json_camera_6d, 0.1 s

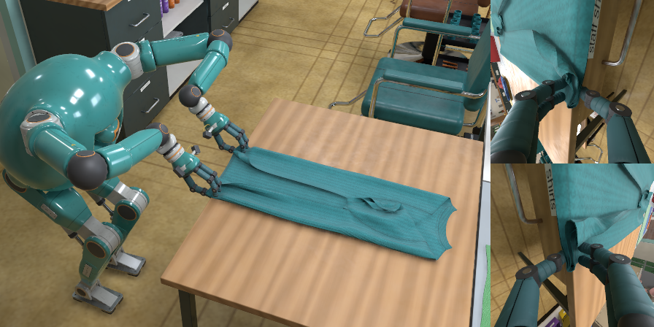R -100 84 1599, 66 71 26, 66 -38 -64, 12, tips 0 -13 145, 12 17 147, -12 16 147. L -19 -48 1758, 66 70 26, -66 38 65, 16, tips 0 16 146, 12 -16 148, -12 -17 148. Base. Camera 1211, 1 -77 -64
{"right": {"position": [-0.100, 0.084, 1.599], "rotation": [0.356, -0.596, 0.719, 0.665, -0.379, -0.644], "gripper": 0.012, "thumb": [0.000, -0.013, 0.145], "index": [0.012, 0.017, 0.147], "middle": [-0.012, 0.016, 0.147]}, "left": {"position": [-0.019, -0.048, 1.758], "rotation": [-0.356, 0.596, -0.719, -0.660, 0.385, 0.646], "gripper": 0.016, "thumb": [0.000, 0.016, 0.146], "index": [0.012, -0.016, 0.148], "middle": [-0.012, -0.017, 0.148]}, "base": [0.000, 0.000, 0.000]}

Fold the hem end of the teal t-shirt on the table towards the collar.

{"right": {"position": [-0.104, 0.083, 1.601], "rotation": [0.357, -0.596, 0.720, 0.668, -0.376, -0.642], "gripper": 0.000, "thumb": [0.000, -0.008, 0.145], "index": [0.012, 0.010, 0.146], "middle": [-0.012, 0.009, 0.146]}, "left": {"position": [-0.022, -0.049, 1.760], "rotation": [-0.357, 0.599, -0.717, -0.663, 0.378, 0.646], "gripper": 0.008, "thumb": [0.000, 0.011, 0.144], "index": [0.012, -0.010, 0.145], "middle": [-0.012, -0.011, 0.146]}, "base": [0.000, 0.000, 0.000]}
